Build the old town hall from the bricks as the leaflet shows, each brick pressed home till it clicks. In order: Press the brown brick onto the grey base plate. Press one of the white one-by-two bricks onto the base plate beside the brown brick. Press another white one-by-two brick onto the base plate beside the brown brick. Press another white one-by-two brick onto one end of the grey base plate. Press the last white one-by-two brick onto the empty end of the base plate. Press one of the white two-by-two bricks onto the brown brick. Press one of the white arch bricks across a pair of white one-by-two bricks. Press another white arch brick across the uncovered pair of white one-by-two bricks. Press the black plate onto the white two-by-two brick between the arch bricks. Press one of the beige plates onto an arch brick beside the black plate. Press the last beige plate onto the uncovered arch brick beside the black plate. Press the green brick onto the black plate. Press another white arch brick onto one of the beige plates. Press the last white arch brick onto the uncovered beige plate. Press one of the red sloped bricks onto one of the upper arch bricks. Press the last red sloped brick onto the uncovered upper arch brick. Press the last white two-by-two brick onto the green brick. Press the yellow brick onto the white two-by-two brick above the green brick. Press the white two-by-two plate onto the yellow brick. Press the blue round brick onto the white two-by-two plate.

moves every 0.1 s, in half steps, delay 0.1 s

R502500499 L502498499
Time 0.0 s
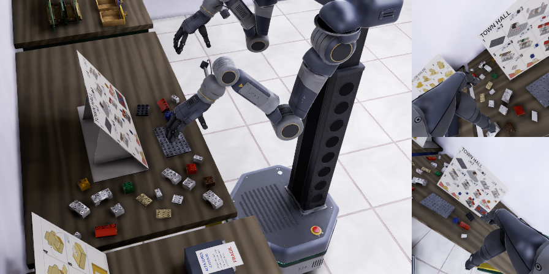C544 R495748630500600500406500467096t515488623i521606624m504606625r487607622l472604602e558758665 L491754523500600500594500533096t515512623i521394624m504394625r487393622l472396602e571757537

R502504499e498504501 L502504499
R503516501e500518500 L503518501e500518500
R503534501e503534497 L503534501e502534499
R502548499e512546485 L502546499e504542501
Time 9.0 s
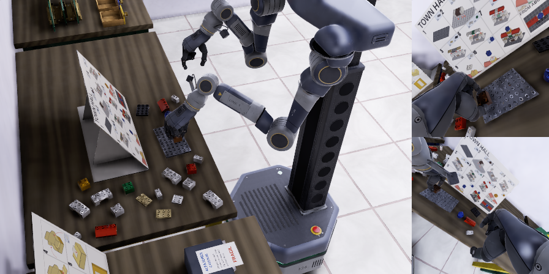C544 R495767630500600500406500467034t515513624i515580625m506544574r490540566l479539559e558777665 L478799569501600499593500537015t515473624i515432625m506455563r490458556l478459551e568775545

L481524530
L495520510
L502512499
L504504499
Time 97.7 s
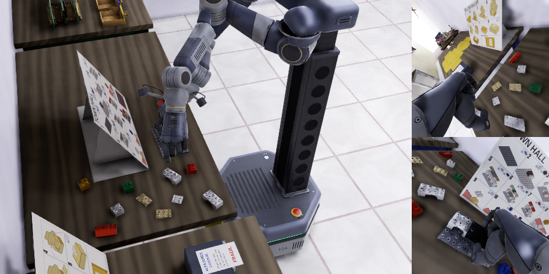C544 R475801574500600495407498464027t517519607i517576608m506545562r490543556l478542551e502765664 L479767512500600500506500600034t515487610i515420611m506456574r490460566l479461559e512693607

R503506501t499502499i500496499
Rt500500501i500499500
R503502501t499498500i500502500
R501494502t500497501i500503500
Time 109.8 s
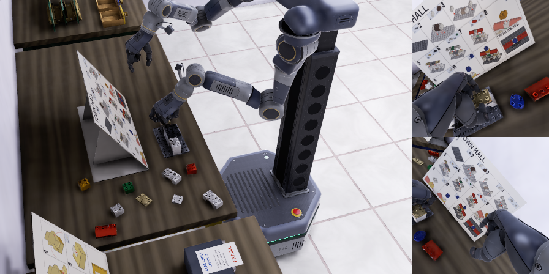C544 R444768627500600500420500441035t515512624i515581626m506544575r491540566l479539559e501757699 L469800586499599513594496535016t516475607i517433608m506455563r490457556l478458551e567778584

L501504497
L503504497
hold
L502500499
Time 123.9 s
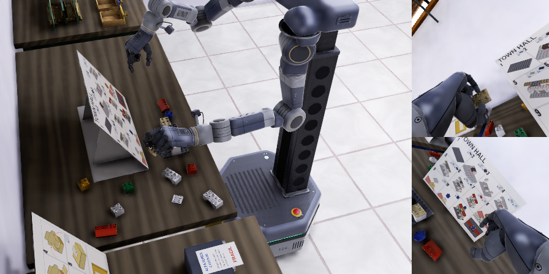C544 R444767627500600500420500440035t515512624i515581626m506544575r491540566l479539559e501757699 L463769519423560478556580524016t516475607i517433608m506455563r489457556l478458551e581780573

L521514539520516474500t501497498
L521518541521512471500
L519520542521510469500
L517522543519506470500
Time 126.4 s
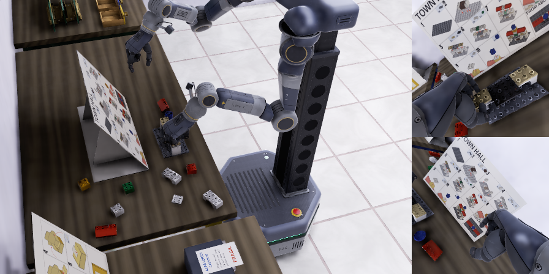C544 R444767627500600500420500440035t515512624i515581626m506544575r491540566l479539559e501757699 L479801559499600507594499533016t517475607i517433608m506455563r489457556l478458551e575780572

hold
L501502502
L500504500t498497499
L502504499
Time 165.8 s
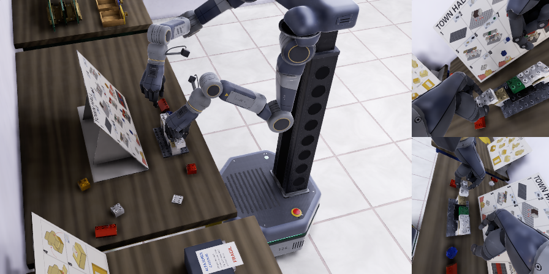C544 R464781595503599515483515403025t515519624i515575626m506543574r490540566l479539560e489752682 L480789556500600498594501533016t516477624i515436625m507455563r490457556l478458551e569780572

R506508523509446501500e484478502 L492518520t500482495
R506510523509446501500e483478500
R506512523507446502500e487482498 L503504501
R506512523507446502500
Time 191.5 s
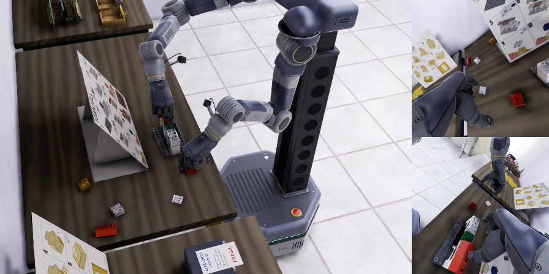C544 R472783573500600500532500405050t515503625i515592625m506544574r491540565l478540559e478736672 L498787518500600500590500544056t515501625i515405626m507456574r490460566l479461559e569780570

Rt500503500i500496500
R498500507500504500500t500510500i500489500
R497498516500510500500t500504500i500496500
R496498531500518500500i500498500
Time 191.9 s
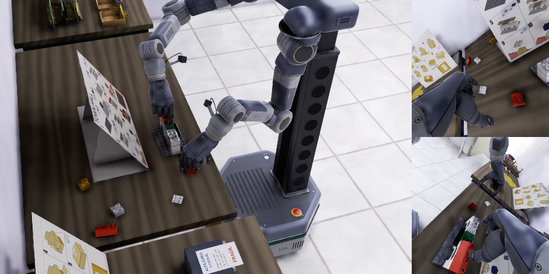C544 R472783574500600500528500404040t515509625i515584625m506544574r491540565l478540559e478736674 L498788518500600500590500544056t515501625i515405626m507456574r490460566l479461559e569780570

R495500546500526500500t500503500i500497500
R493500564500536500500t500503500
R492500577500544500500e522508584
R490498584500550500500t500499500
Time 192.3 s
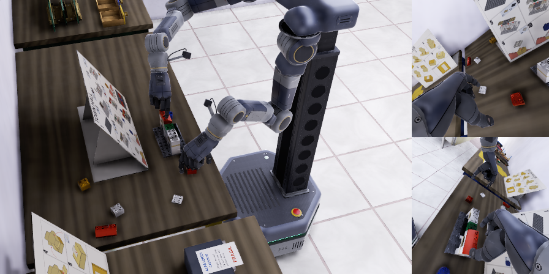C544 R470783587500600500502500400037t515510625i515582625m506544574r491540565l478540559e482738689 L498787518500600500590500544056t515501625i515405626m507456574r490460566l479461559e569780570

R489498589500554500500t501506500i501493500m500500499l501500499
R490500591502556499500t500502500i500499500m500500501l501499500
R490500591502554499500t500504500i500496500m499500500
R488500591502554499500t500499500i500503500m500500501e557518564
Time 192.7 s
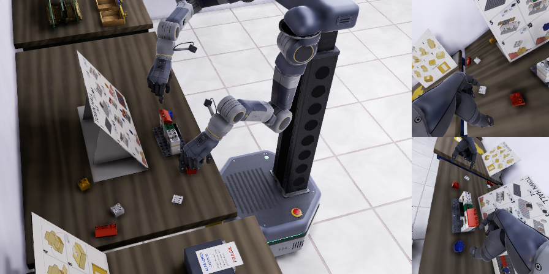C544 R467783607500600499462499408033t515513625i515579625m506544574r491540565l479539559e493743707 L498787518500600500590500544056t515501625i515405626m507456574r490460566l479461559e568780570

R488500589502554499500e559518557
R490502584500552500500e559520547
R491504580500548500500e558520537
R492510567502540499500e549518525
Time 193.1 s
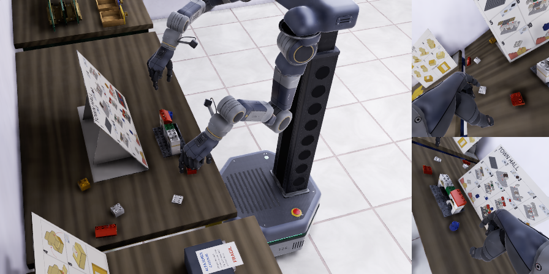C544 R464783626500600499429499429035t515512625i515580625m506544574r491540565l479539559e507747719 L498787518500600500590500544056t515501625i515405626m507456574r490460566l479461559e568780570

R496514548502530499500e540514516
R499518526502516499500
R501520508
R501512502
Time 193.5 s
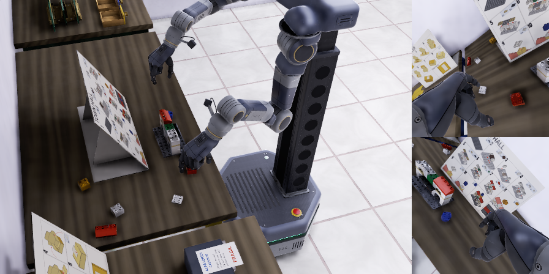C544 R463787633500600500420500440035t515512625i515581625m506544574r491540566l479539559e513750721 L498787518500600500590500544056t515501625i515405626m507456574r490460566l479461559e569780570

R502504499501500502500
hold
R502498499500500500500
hold
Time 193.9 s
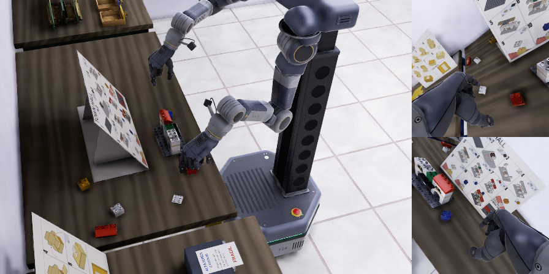C544 R463787633500600500420500440035t515512625i515581625m506544574r491540566l479539559e514750721 L498787518500600500590500544056t515501625i515405626m507456574r490460566l479461559e569780570

hold
B501501499
B504506491
B512515475
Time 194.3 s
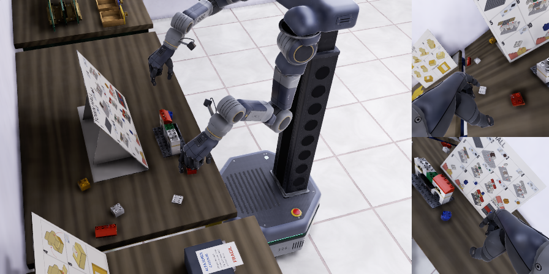C544 R463787633500600500419500441035t515512625i515581625m506544574r491540566l479539559e514750720 L497787518500600500590500544056t515501625i515405626m507456574r490460566l479461559e568780569

R501500497 B521525458
B528533445
B531538437
B532539435
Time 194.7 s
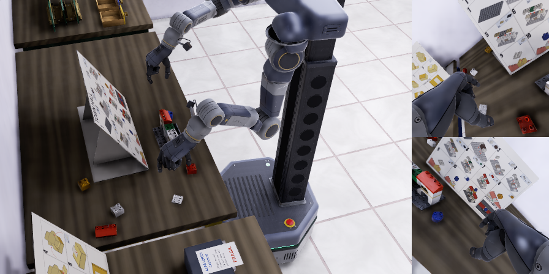C544 R458787635500600500411500454035t515512625i515581625m506544574r491540566l479539559e522750714 L473788516500600500596500529056t515501625i515405626m507456574r490460566l479461559e552780556

B530536439
B526530449
B518522463
B510512479
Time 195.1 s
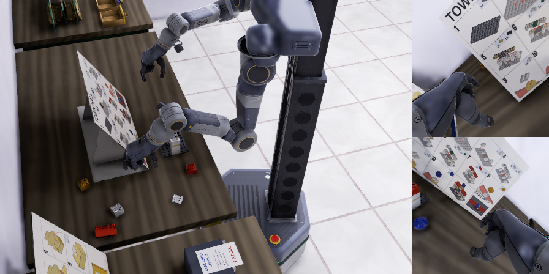C544 R453788638500600500405500469035t515512625i515581625m506544574r491540565l479539559e530750706 L449788518500600501599500513056t515501625i515405626m507456574r490460566l479461559e534780546

hold
hold
hold
hold
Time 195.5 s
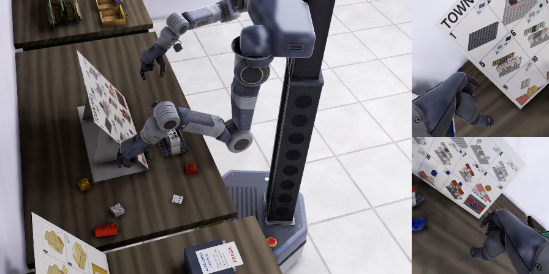C544 R454787640500600500405500470035t515512625i515581625m506544574r491540565l479539559e530750706 L449787520500600500599500512056t515501625i515405626m507456574r490460566l479461559e533780546

hold
hold
hold
hold
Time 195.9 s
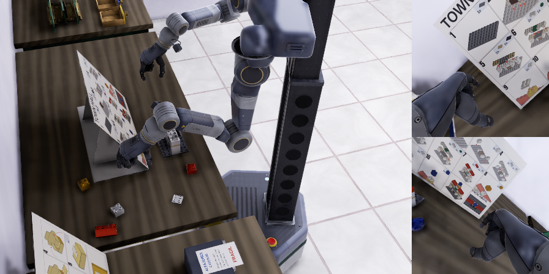C544 R454787639500600500405500470035t515512625i515581625m506544574r491540565l479539559e530750705 L448788519500600500599500512056t515501625i515405626m507456574r490460566l479461559e532780545

L499500492
L495504481
L487510464
L482514449500498500500
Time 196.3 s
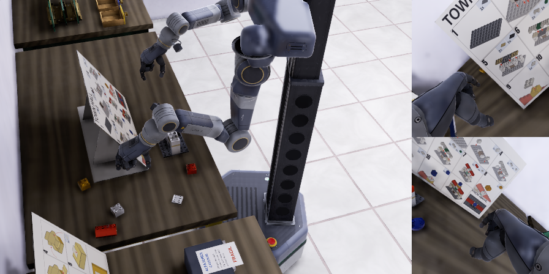C544 R454787639500600500405500470035t515512625i515581625m506544574r491540566l479539559e530750705 L447789515500600500599500512056t515501625i515405626m507456574r490460566l479461559e530779545

L475518430500496500500
L469522413
L463526398500498500500
L461528393498496501500
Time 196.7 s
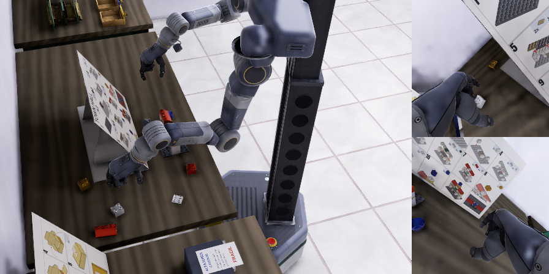C544 R454787639500600500405500470035t515512625i515581625m506544574r491540565l479539559e530750705 L440794497501600501599499514056t515501625i515405626m507456574r490460566l479461559e517776542

L463526397
L468522405498496501500
L474518422
L479514442
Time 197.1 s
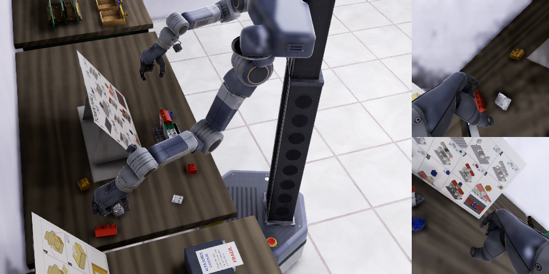C544 R454787639500600500405500470035t515512625i515581625m506544574r491540566l479539559e530750705 L432799476501600501599499517056t515501625i515405626m507456574r490460566l479461559e504771534

L486508462
L494504477498498501500
L498502490
hold
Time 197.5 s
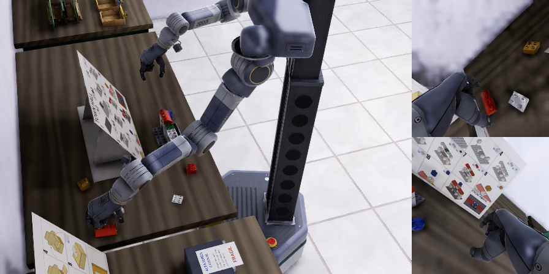C544 R454787639500600500405500470035t515512625i515581625m506544574r491540566l479539559e530750705 L430801470500600500598500518056t515501625i515405626m507456574r490460566l479461559e501768530

hold
hold
hold
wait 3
L500510500t500497500i500504500
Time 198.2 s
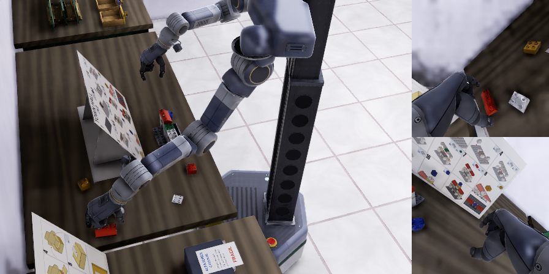C544 R454787639500600500405500470035t515512625i515581625m506544574r491540566l479539559e530750705 L430801471500600500598500518056t515501625i515405626m507456574r490460566l479461559e502768531

L500522500501500502500
L500530500t500497500
L502532499t500497500i500504500
L503524501t500497500
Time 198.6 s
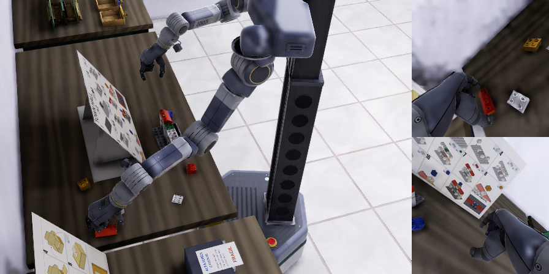C544 R454787639500600500405500470035t515512625i515581625m506544574r491540566l479539559e530750705 L429806471500600500598500518051t515498625i515409626m507456574r490460566l479461559e503769531

L503512501t500497500i500504500
Lt500497500i500504500
L502500499t500497500
Lt500497500i500504500
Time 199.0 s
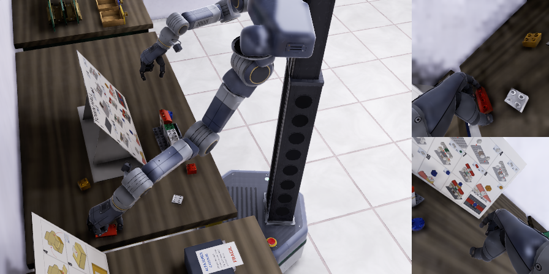C544 R454787639500600500405500470035t515512625i515581625m506544574r491540566l479539559e530750705 L429809471500600500598500518045t515495625i515414626m507456574r490460566l479461559e503769531

Lt500497500i500504500
Lt500497500i500504500
Lt500499500i500501500
Lt500493500i500507500m500500499r500500499l500499499
Lt500487500i501513499m500500497r500500497l500500497
L501496502t500485499i501515498l501500497
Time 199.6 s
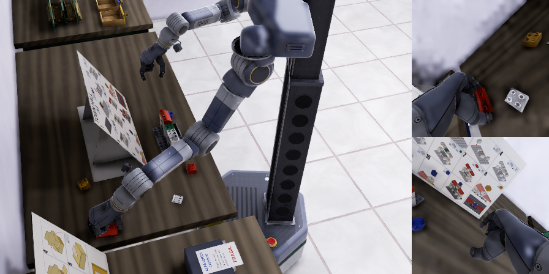C544 R454787639500600500405500470035t515512625i515581625m506544574r491540566l479539559e530750705 L429809470500600500598500518041t515493625i515418626m507456573r490460565l479461559e503769531

L501486502t500484499i501516498m500500497r500500497l501500497
L503474503500498500500t501483498m500500497r500500497l501499498
L514462521500488500500m500500497l500500498
L525454546500476500500m500500497r500500497l500500498
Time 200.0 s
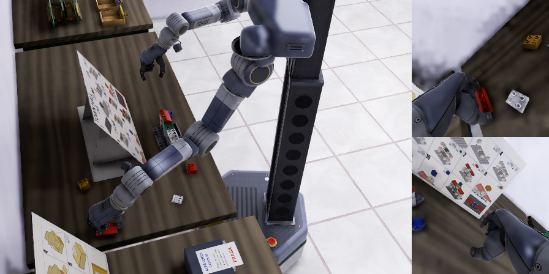C544 R454787639500600500405500470035t515512625i515581625m506544574r491540566l479539559e530750705 L430805471500600500598500520039t515492625i515419625m507456569r490460562l479460555e504770533

L541458572500462500500
L550466591500452500500m500500497r500499497l500499498
L555474599502448499500
L555480599502446499500
